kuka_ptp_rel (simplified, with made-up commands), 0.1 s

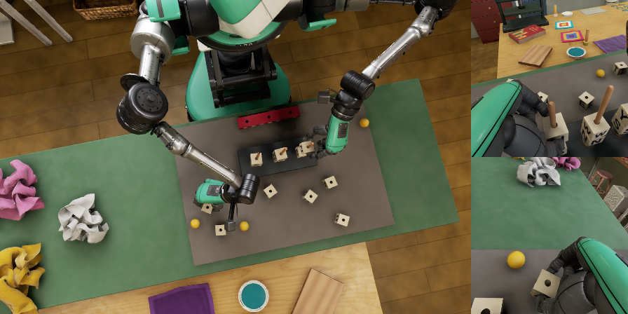R joints 129 17 -130 81 -84 97 -3, 599 -207 831, 31 -15 -94, -46 -89 -1, 16, tips 15 24 124, 16 66 125, 7 44 68, -10 40 60, -21 39 54. L joints 139 73 -113 134 -103 49 -98, 491 117 942, 3 -52 -85, -100 -4 -1, 16, tips 15 -23 124, 15 -64 125, 7 -45 62, -10 -42 56, -22 -42 51. Torso joints 139. Base. Camera 602 -119 1865, -13 3 -99, 19 98 0

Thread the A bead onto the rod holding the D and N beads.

R: GRIP(0.9)
L: PTP_REL {A1 -1.10, A2 0.20, A3 -0.48, A4 0.33, A5 -1.80, A6 -0.72, A7 0.69}
L: GRIP(1.0)
